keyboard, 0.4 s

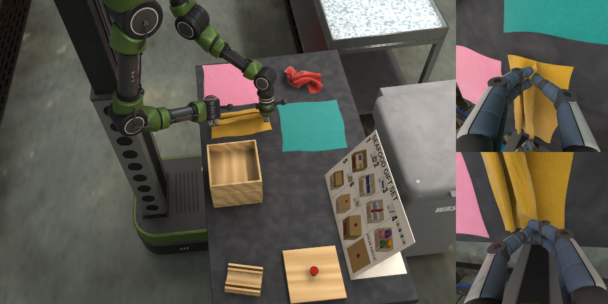R -162 1522 1237, -1 98 17, 9 17 -98, 0, tips 0 -5 146, 12 2 147, -12 5 148. L 53 1525 1269, -4 92 39, 8 40 -91, 0, tips 0 7 147, 12 -6 148, -12 -6 148. Base. Camera 1566, -5 81 58, 100 7 0

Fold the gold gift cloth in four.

R> d2 f12 s13 L> d2 f11 s13 i1
